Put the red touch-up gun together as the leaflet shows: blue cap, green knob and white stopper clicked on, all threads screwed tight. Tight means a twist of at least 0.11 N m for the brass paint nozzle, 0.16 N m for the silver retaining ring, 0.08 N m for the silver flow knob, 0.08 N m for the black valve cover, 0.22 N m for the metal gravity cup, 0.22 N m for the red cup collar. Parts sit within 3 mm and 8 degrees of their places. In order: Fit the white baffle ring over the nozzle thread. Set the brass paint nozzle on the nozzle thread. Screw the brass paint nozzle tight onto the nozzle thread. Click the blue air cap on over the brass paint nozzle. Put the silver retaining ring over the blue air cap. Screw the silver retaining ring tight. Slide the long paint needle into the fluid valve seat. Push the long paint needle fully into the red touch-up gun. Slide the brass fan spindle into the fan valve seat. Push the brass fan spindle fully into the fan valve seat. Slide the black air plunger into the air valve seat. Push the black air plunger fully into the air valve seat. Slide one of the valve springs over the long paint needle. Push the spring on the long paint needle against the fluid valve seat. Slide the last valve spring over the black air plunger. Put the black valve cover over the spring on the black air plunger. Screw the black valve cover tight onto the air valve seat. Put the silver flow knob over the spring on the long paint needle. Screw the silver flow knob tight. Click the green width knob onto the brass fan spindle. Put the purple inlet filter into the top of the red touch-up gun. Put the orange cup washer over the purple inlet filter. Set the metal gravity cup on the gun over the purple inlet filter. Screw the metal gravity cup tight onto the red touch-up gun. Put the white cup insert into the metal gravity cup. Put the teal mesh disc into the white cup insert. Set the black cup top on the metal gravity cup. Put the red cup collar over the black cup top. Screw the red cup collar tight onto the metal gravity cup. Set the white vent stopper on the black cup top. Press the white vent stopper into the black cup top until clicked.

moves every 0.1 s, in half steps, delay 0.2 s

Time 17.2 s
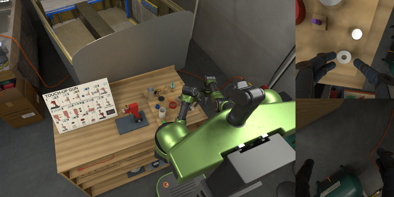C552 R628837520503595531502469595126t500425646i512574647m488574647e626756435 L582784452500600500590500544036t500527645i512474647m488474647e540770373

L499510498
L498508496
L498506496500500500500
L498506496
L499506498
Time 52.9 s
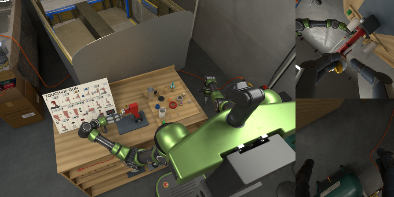C552 R628837519503595531502469595126t500425646i512574647m488574647e626756435 L453757417593499536473564572024t500520645i512483646m488474648e481770349

L514470472m500513497
L515458465m500511497
L509460476m500507498
L502472495m500499501
L494482516m500495502
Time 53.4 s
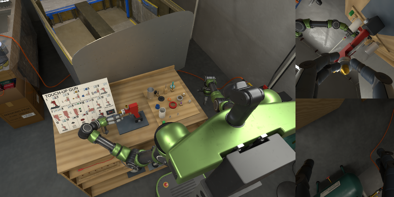C552 R628837520503595531502469595126t500425646i512574647m488574647e626756435 L454752413593500536472564571019t500520645i512481647m488487645e482771347

L492486526
L490476526m500496501
L494468520m500498500
L502466504
L507472490t500496499
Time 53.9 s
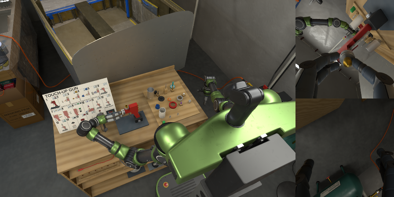C552 R628837520504595531502469595126t500425646i512574647m488574647e626756435 L452749417593500536472565571024t500523646i512481647m488482647e478769350

L507482486t500496499
L506490489t500494499
Lt500493499
Lt500492498
Lt500491498
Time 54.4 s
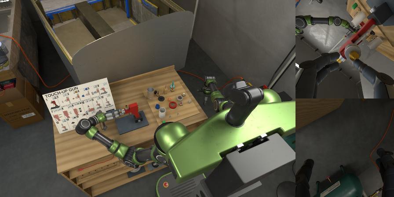C552 R628837520503595531502469595126t500425646i512574647m488574647e626757435 L453745416593500537472564571026t500524646i512481647m488481647e478768350

Lt500491498
L504500494t500491498
L500502504t500491498
L495506518
L489510534t500493498
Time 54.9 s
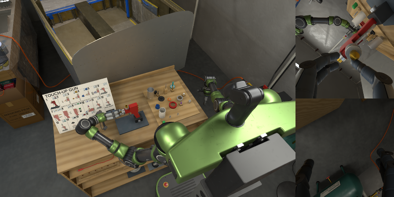C552 R628837520503595531502469595126t500425646i512574647m488574647e626757435 L453745417593500536472564572021t500520646i512481647m488481647e478768350

L482514548t500497499
L487516534t500504501
L496518511t500506501
L507522486t500506501
L509522476
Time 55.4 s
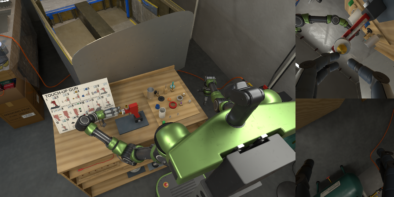C552 R628837520503595531502469595126t500425646i512574647m488574647e626756435 L450748423593500536473564571018t500517645i512481647m488481647e475766353

L509524481
L506524489i500506498
L507524486i500507498
L511524475i500509498
L512526473i500510497
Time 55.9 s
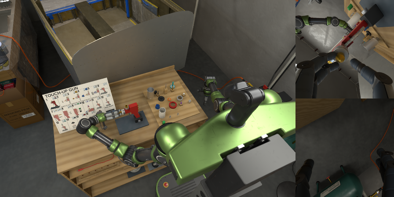C552 R628837519503595531502469595126t500425646i512574647m488574647e626756435 L451752420593500536473565571025t500520645i512475648m488481647e478768351

L511528480i500508498
L506528493i500501500m500506499
L501524502i500497501m500508498
L502512499m500509498
L506494489m500511497
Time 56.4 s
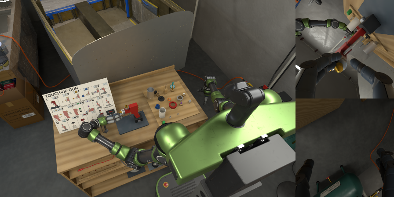C552 R628837519503595531502469595126t500425646i512574647m488574647e626756435 L453757417593499536473564572024t500520645i512484646m488474648e481770349

L513474475m500513497
L517458464m500512497
L512458473m500508498
L503468492m500500501
L495480513m500495501
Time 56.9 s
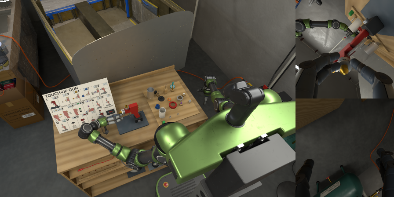C552 R628837520503595531502469595126t500425646i512574647m488574647e626756435 L454753413593500536472564571019t500520645i512481646m488487645e482771347

L492486526
L490480526m500496501
L494470520
L498466505t500496499
L506470493
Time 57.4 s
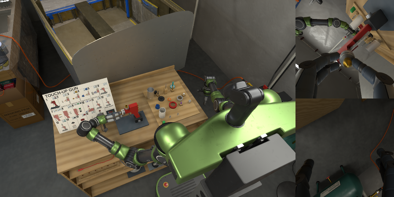C552 R628837520504595531502469595126t500425646i512574647m488574647e626756435 L453749417593500536472565571024t500523646i512481646m488482647e479769350

L501480497t500495499
L497492512t500494499
L489504534t500493499
L484512547t500496499
L487518534t500501500
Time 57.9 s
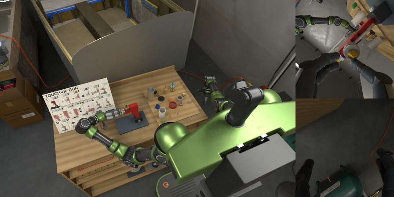C552 R628837519503595531502469595126t500425646i512574647m488574647e626757435 L452745419593500536472564571020t500518645i512481646m488481647e477767352

L497518508
L507520486t500503501
L511522475
L509524481t500501500
L506526489i500505499
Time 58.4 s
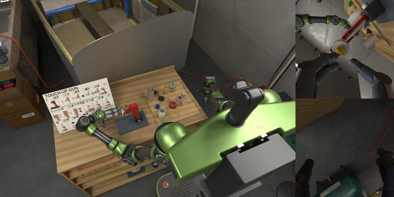C552 R628837520503595531502469595126t500425646i512574647m488574647e626756435 L451749422593500536473564571024t500520646i512477647m488481647e477767352

L507524486i500507499
L511524475i500508499
L512526473i500510498
L509528481m500503499
L506528493i500500499m500506498
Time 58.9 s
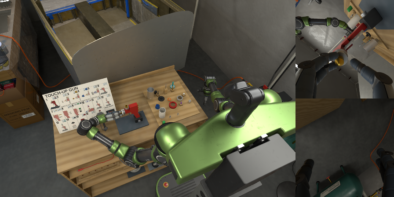C552 R628837520503595531502469595126t500425646i512574647m488574647e626756435 L452754418593500536473564571024t500520645i512482647m488476648e479769350

L502524504i500497500m500508498
L502510499i500497501m500509498
L506494489m500511497
L513474475m500513497
L517458464m500513497
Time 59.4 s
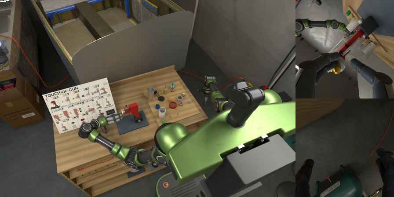C552 R628837519503595531502469595126t500425646i512574647m488574647e626756435 L453757417593500536473564572025t500520645i512481647m488476648e481770349

L512458473
L502468490m500501500
L495482513m500495501
L492486526
L492480526m500495501
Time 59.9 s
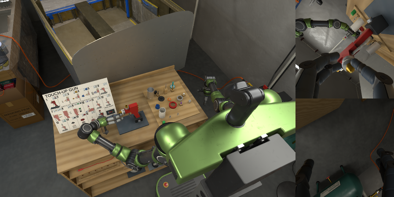C552 R628837520503595531502469595126t500425646i512574647m488574647e626756435 L454751413593500536472565571021t500521646i512481647m488486645e481770348

L492470521
L496472511t500496500
Lt500495499
L502492499
Lt500496499
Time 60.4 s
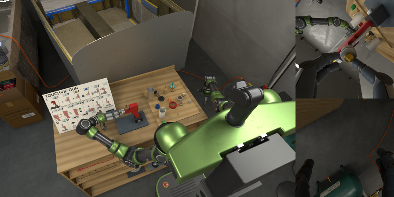C552 R628837520503595531502469595126t500425646i512574647m488574647e626756435 L452747418593500536472564571024t500522646i512481647m488481646e478768351

hold
Lt500496499
L504496494t500496499
L506490489
L506486489
L501490502t500495498
L494498520t500494498
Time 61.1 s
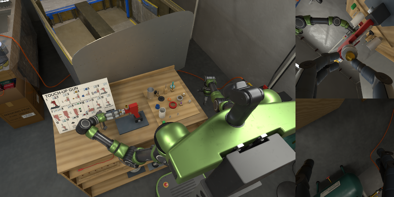C552 R628837520503595531502469595126t500425646i512574647m488574647e626757435 L452746417593500536472564571024t500522646i512481647m488481646e478768350

L486506541t500493498
L485512544t500498500
L491518524t500502501
L501520497t500504501
L508522479
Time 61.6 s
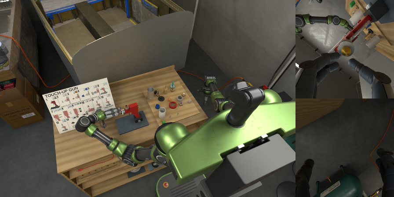C552 R628837519503595531502469595126t500425646i512574647m488574647e626756435 L450747423593500536473564571018t500516645i512481647m488481646e475766354

L509522476
L508526483i500503499
L508524488i500506498
L509524481i500508498
L513526475i500509498
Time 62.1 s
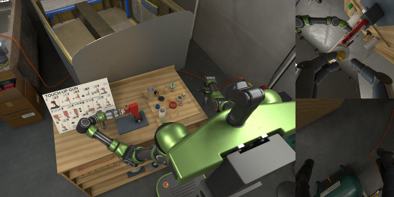C552 R628837519503595531502469595126t500425646i512574647m488574647e626756435 L451751420593500536473565571025t500520645i512475648m488481646e478768352

L511528475i500509498
L506530484i500503499m500505499
L501526497i500499500m500507499
L501516502i500497501m500509499
L505502496m500511498
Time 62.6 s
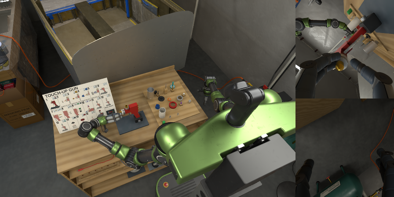C552 R628837519503595531502469595126t500425646i512574647m488574647e626756435 L453756417593499536473564571024t500520645i512484646m488475648e481770349

L510484483m500512497
L514464467m500513497
L516456467m500511497
L507462482m500505498
L499476503m500497501
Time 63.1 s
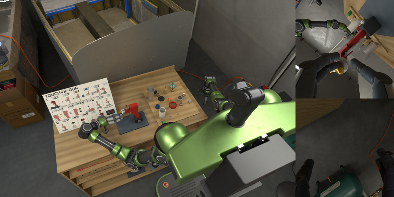C552 R628837520503595531502469595126t500425646i512574647m488574647e626756435 L454755414593500536472564571020t500520645i512482647m488484646e482771348

L492484521m500494502
L490484526
L490474526
L497464517
L504462505t500496499m500499500
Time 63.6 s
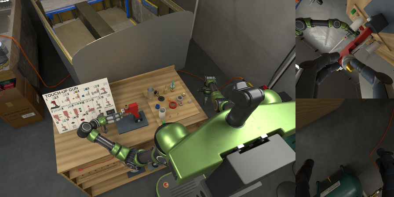C552 R627837519504595531502469595126t500425646i512574647m488574647e626756435 L453751415593500536473565571023t500522646i512481647m488482647e479769349

L508464499t500491498
L503476507t500487498
L493488523t500483497
L485500544t500484496
L486510548t500490497
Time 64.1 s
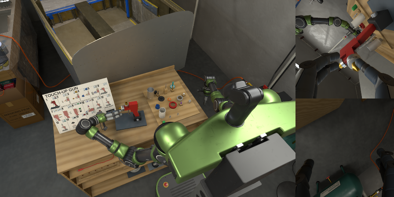C552 R628837520503595531502469595126t500425646i512574647m488574647e626757435 L453746417593500536473566570027t500525647i512481647m488481647e477767351

L497518528t500499500
L504522505t500508503
L510528487t500514505
L511532484t500518507
L509530491t500522507
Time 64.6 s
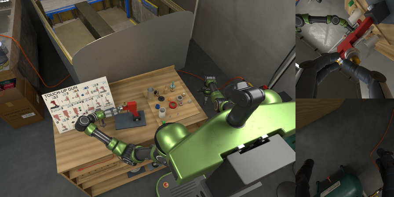C552 R628837519503595531502469595126t500425646i512574647m488574647e626756435 L450747422593500536472564572005t500504639i512481647m488481647e476766353

L510526493t500522507
L513524485t500520505
L517526475t500515503
L515526476t500503500
L509526485t500493499
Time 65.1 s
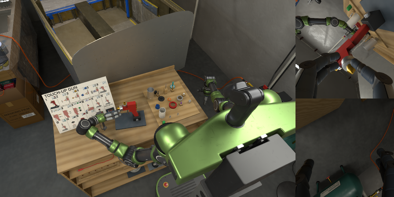C552 R628837520504595531502469595126t500425646i512574647m488574647e626756435 L451753419593500536472564571029t500527647i512481647m488481647e479769350

L501524497t500490498
L498516501
L503500492
L507484486
L507470486
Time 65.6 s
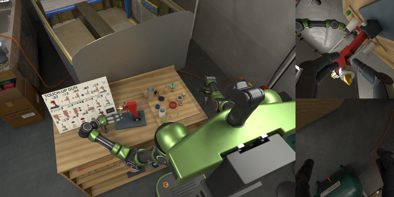C552 R628837520503595531502469595126t500425646i512574647m488574647e626756435 L452758417593500536473564571023t500521646i512481647m488481647e481770349

L503464497
L498466510
L497474517
L498484514
hold
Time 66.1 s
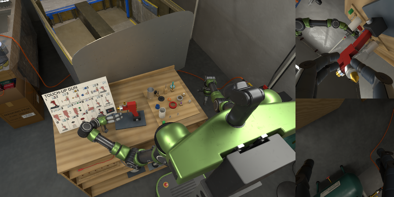C552 R628837519503595531502469595126t500425646i512574647m488574647e626756435 L453752417593500536472564571022t500521645i512481647m488481647e479769350

hold
hold
hold
L499496507501502502500
L496496511503506501500
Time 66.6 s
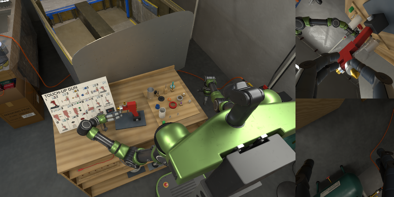C552 R628837519503595531502469595126t500425646i512574647m488574647e626756435 L453751418593500536473565571022t500520645i512481647m488481647e479769350

L496494515503508501500
L494494516502508499500
L495494518502508499500
L497494517502508499500
L497494517503508501500t500502501
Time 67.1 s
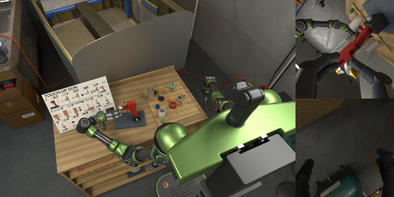C552 R628837519503595531502469595126t500425646i512574647m488574647e626756435 L452752420595500531477565572020t500518645i512481647m488481647e476766353

L497494517503508501500t500503501
L497494517503508501500
L497492517503508501500t500503501
L497494517502508499500
L497494517502508499500
